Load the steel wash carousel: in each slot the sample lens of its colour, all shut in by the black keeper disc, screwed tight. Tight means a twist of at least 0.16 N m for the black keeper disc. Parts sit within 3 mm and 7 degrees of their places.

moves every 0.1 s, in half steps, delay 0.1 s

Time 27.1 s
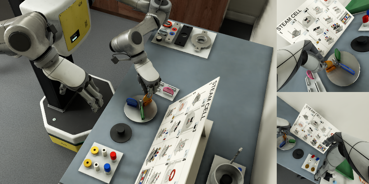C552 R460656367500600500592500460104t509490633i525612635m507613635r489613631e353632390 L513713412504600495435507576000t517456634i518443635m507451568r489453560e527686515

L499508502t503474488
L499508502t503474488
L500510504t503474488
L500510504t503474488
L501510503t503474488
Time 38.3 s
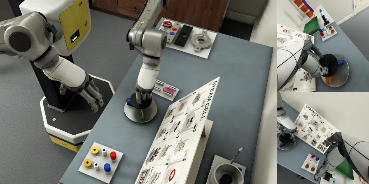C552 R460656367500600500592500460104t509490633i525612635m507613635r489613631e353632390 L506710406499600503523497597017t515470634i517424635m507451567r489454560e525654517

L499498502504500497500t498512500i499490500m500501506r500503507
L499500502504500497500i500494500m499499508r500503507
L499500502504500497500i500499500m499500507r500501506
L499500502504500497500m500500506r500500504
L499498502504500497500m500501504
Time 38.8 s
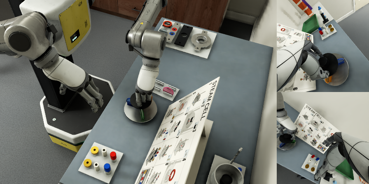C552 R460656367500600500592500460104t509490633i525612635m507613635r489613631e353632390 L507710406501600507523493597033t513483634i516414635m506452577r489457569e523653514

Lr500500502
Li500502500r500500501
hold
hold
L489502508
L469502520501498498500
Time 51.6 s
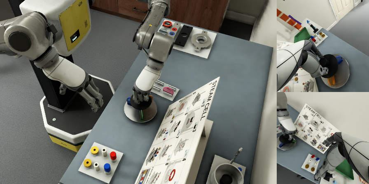C552 R460656367500600500592500460104t509490633i525612635m507613635r489613631e353632390 L506711406500600500552499585017t515472634i517427636m507451568r489453560e525667513

Lt499503500i500497500
Lt499507500i500493500m500501504r500502504
Lt499508500i500492500m500501506r500501505
Lt499505500i500495500m500500506r500501506
Li500499500m500500507r500501506
Lm500500506r500501505
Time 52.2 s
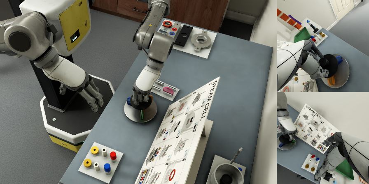C552 R460656367500600500592500460104t509490633i525612635m507613635r489613631e353632390 L506711406500600500552499585028t514480634i517419636m507452573r489455565e525667513

L499492502t500499500m500501505r500502504
L498476504
L496454507
L493432510
L488422514
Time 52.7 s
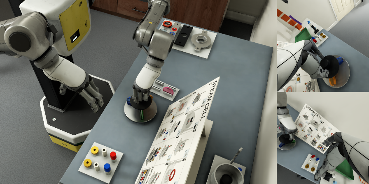C552 R460656367500600500592500460104t509490633i525612635m507613635r489613631e353632390 L506707406500600500552499585026t514479634i517419636m507453580r489457571e525664513

L477424526e498456512
L470434536e503456524
L471448534
L478466525
L489484512
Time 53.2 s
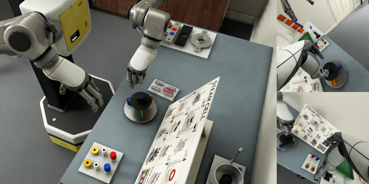C552 R460656367500600500592500460104t509490633i525612635m507613635r489613631e353632390 L500689412501600500552500585026t514479634i517419636m507453580r489457571e525654518

L497494505
L498498504
L498498504
hold
hold
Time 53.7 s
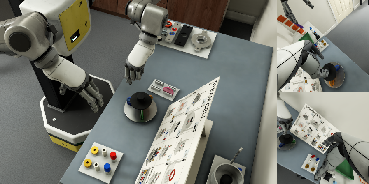C552 R460656367500600500592500460104t509490633i525612635m507613635r489613631e353632390 L499687414500600500552499585026t514479634i517419636m507453580r489457571e526652519

hold
hold
hold
hold
hold
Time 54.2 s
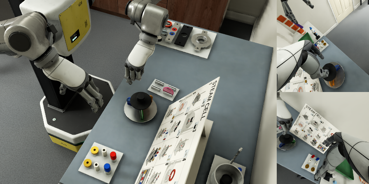C552 R460656367500600500592500460104t509490633i525612635m507613635r489613631e353632390 L499687413500600501552499585026t514479634i517419636m507453580r489457571e526652519

done
